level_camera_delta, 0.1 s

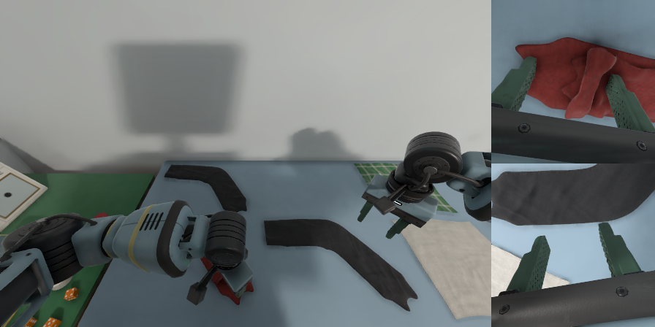R 318 405 251, 0 100 0, -72 0 70, 54. L -42 520 175, -4 100 4, -64 -5 76, 76. Base. Head 0 40. Camera 1337, 0 64 77, 100 0 0

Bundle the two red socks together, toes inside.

L499503500 B500500500
